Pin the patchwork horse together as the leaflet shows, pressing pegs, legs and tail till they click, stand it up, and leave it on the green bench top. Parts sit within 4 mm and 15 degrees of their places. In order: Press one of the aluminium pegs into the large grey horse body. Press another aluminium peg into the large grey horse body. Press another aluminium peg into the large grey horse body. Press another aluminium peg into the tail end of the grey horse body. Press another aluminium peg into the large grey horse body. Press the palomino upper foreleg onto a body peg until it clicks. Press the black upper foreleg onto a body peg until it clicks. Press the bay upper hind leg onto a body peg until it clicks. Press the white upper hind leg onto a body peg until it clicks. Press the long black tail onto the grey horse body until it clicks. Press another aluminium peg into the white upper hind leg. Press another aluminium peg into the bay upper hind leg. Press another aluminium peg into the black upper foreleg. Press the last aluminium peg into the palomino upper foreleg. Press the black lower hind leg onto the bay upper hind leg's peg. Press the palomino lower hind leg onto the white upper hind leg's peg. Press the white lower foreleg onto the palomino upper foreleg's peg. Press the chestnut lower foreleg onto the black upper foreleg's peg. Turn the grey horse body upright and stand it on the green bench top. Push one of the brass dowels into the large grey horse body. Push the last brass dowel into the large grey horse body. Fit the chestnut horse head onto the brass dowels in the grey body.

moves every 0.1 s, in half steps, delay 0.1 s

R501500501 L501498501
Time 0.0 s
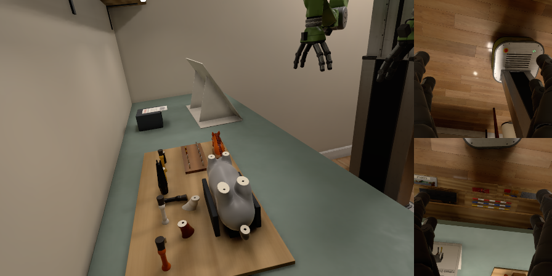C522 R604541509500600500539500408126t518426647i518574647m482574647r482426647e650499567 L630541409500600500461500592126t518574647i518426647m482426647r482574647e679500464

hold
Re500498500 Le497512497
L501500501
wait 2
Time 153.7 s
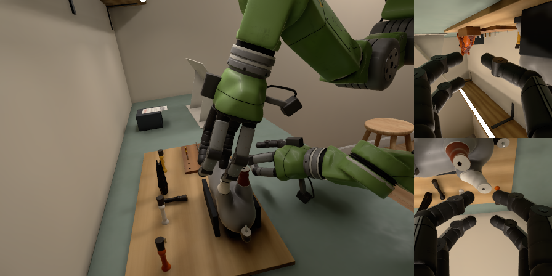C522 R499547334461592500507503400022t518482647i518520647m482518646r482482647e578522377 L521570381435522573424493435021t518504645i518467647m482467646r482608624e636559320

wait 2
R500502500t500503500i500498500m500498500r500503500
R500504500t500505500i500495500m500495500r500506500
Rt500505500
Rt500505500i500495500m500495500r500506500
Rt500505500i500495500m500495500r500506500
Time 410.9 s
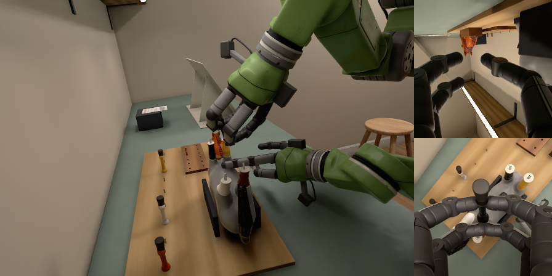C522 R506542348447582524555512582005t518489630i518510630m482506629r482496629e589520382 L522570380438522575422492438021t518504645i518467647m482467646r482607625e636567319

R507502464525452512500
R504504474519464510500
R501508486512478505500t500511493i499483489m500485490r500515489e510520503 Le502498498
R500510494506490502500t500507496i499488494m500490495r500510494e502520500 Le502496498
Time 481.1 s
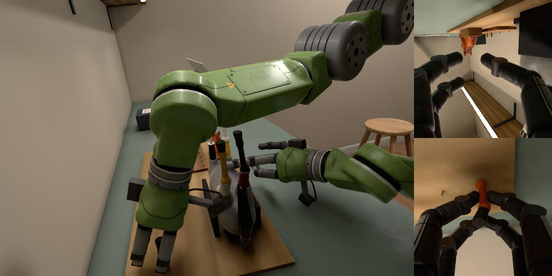C522 R470579322465594500501500400005t518490646i518511646m482506645r482496645e555513366 L522570380437522575423492437021t518504645i518467647m482467646r482608624e636566319

R500484500
R500470500
R500454502
R500436502
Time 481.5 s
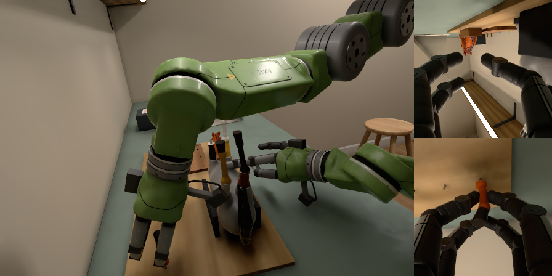C522 R470574322464593500501500400005t518490646i518511646m482506645r482496645e556513366 L522570380437522575423492437021t518504645i518467647m482467646r482608624e636566319

R502424506
R507418513500502500500
R514424527
R521434544500504498500
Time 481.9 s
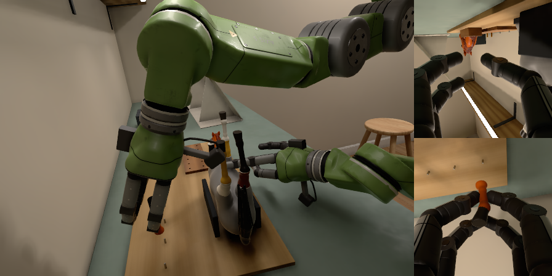C522 R472558323464593499501500400005t518490646i518511646m482506645r482496645e556512367 L522570380437522575422492437021t518504645i518467647m482467646r482608624e636566319

R527446560500506498500
R534456575500506498500e525522538 Le498500500
R540464583502506498500
R541466586502508498500
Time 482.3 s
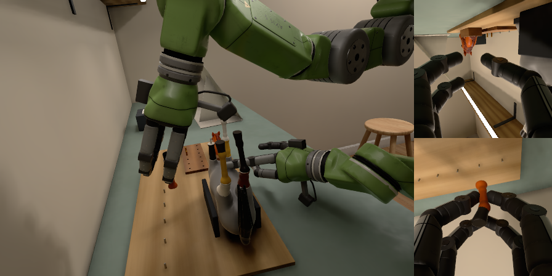C522 R479545339464593500497499400005t518490646i518511646m482506645r482496645e562518375 L522570380437522575422492437021t518504645i518467647m482467646r482608624e636566319

R541466584502508498500
R539466583502508498500
R539466583502508498500
R539466585502508498500
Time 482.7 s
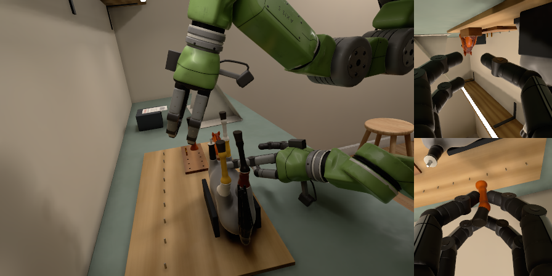C522 R487538355464593502492499400005t518490646i518511646m482506645r482496645e567520382 L522570380437522575422492437021t518504645i518467647m482467646r482608624e636566319

R532478573
R522500548502504496500
R510516525
R501522508
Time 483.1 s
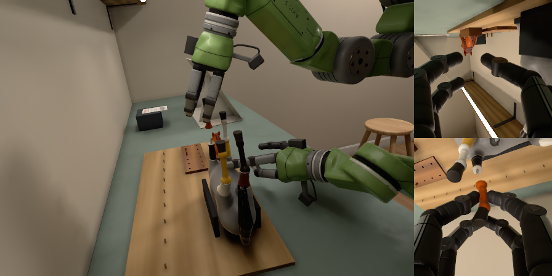C522 R494535367465594503488499401005t518490646i518511646m482506645r482496645e573521390 L522570380437522575423492437021t518504645i518467647m482467646r482608624e636566319

R498518502
R500512500
R500508500
hold
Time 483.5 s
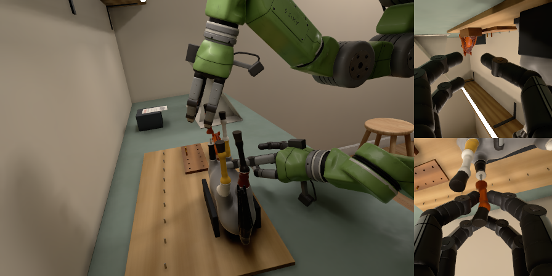C522 R494538368465594504488500401005t518490646i518511646m482506645r482496645e573523390 L522570380437522575422492437021t518504645i518467647m482467646r482608624e636566319

hold
hold
R500502498500488502500
R500504498500476502500
R500506500502480500500
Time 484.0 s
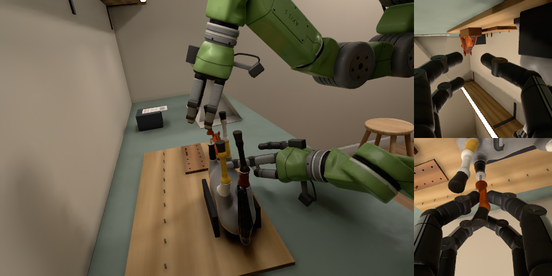C522 R494539368465594503492500400005t518490646i518511646m482506645r482496645e574524391 L522570380437522575423492437021t518504645i518467647m482467646r482608624e636566319

R500502498500488500500
R500502498500494500500
hold
R500504500
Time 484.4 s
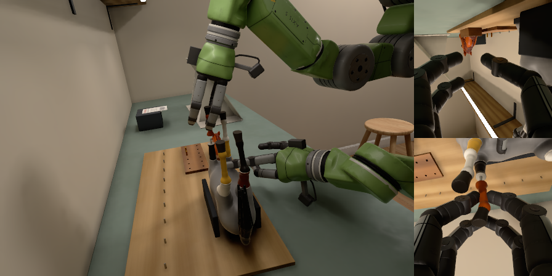C522 R494539368464593499502500400005t518490646i518511646m482506645r482496645e574525392 L522570380437522575423492437021t518504645i518467647m482467646r482608624e636566319

R500506500
R500508500
R500506500
R500506498
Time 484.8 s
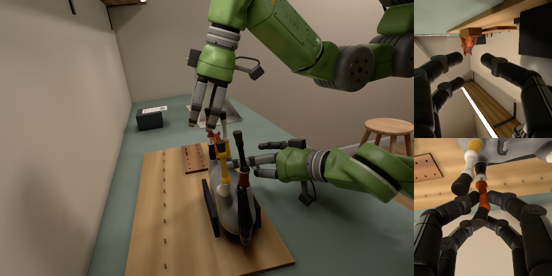C522 R494541368464593499502500400005t518490646i518511646m482506645r482496645e575526392 L522570380437522575423492437021t518504645i518467647m482467646r482608624e636566319

R498506498
R498508500
R500508500
hold
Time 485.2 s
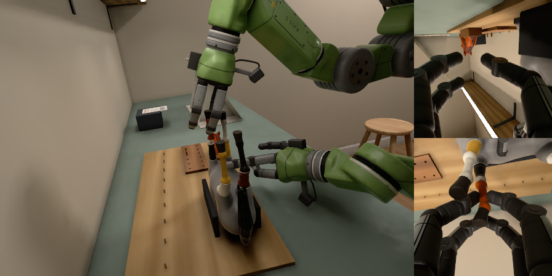C522 R494542367464593499502500400005t518491646i518511646m482506645r482496645e575526392 L522570380437522575423492437021t518504645i518467647m482467646r482608624e636566319

hold
hold
R498500500
R498494500
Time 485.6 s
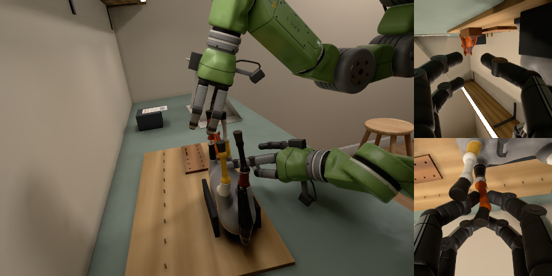C522 R494542367464593499502500400005t518491646i518511646m482506645r482496645e575527392 L522570380437522575422492437021t518504645i518467647m482467646r482608624e636566319

R498490500
R500486500
R500488500
R500492500
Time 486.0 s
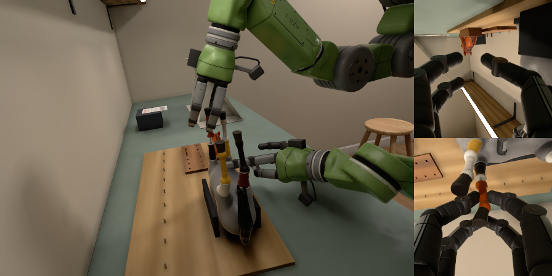C522 R494540368464593499502500400005t518491646i518511646m482506645r482496645e574525392 L522570380437522575423492437021t518504645i518467647m482467646r482608624e636566319

hold
hold
hold
R498504500500498500500
R496508502
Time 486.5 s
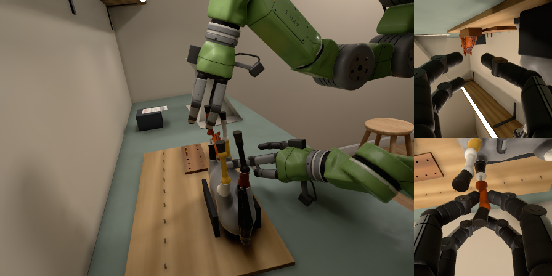C522 R494539368464593499502500400005t518491646i518511646m482506645r482496645e574524392 L522570380437522575423492437021t518504645i518467647m482467646r482608624e636566319

R496508502500498500500
R498506500
R500504500
R500506500
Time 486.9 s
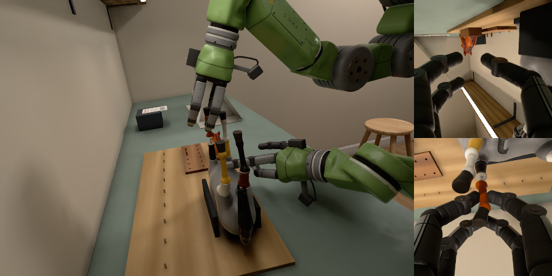C522 R493540368464593499504500400005t518491646i518511646m482506645r482496645e574525392 L522570380437522575423492437021t518504645i518467647m482467646r482608624e636566319

R500508500
R500508500
R500506500
R500506500
